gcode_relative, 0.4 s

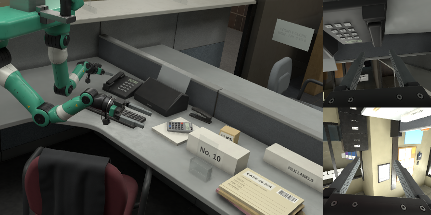R 654 -88 366, 97 16 -16, -14 98 12, 80. L -6 719 131, 16 90 -40, -99 17 0, 58. Base. Camera 1221 -1356 1111, -33 83 -44, 90 42 12

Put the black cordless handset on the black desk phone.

T2 G91 G1 X-1.3 Y-8.2 Z3.0 A-0.2 B0.1 C0.2 S57.5
